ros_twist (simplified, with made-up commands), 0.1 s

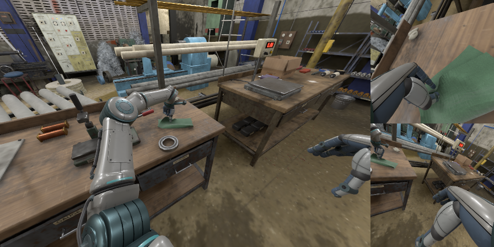R 472 -51 241, -9 21 -97, 90 43 0, 93, tips 15 -10 122, 21 103 119, 4 105 123, -13 105 119, -28 101 98. L 540 627 23, -23 -8 -97, -61 -77 21, 0, tips 15 -35 122, 16 -60 122, 7 -36 87, -8 -31 79, -18 -33 71. Camera 112 62 500, 57 57 -59, 70 -71 0

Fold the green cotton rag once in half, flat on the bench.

right_twist: {linear: {x: 0.000, y: 0.000, z: 0.000}, angular: {x: 0.00, y: 0.00, z: 0.00}}
right_gripper: {position: 0.093}
right_thumb: {thumb_x: 0.000, thumb_y: 0.000, thumb_z: 0.000}
right_index: {index_x: 0.000, index_y: 0.000, index_z: 0.000}
right_middle: {middle_x: 0.000, middle_y: 0.000, middle_z: 0.000}
right_ring: {ring_x: 0.000, ring_y: 0.000, ring_z: 0.000}
right_little: {little_x: 0.000, little_y: 0.000, little_z: 0.000}
left_twist: {linear: {x: 0.031, y: -0.051, z: 0.002}, angular: {x: -0.03, y: 0.04, z: -0.09}}
left_gripper: {position: 0.000}
left_thumb: {thumb_x: 0.000, thumb_y: 0.000, thumb_z: 0.000}
left_index: {index_x: 0.000, index_y: 0.000, index_z: 0.000}
left_middle: {middle_x: 0.000, middle_y: 0.000, middle_z: 0.000}
left_ring: {ring_x: 0.000, ring_y: 0.000, ring_z: 0.000}
left_little: {little_x: 0.000, little_y: 0.000, little_z: 0.000}
